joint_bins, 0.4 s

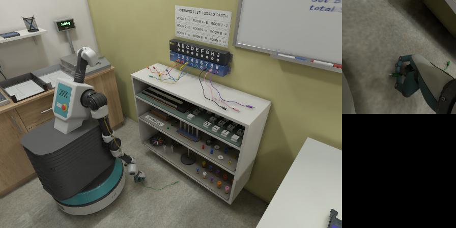R joints 24 8 32 54 -7 -41, 251 -295 7, -25 8 -96, 95 -14 -26, 0, tips 15 35 106, 27 54 108, 7 44 67, -10 40 59, -21 40 53. Torso joints 13. Base. Camera -531 -1212 1549, 67 46 -58, 55 -83 -3

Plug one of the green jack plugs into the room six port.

125 130 132 125 126 132 1 129 128 128 128 128 128 128 128 126 128 129 127 128 128 127 128 128 128 128
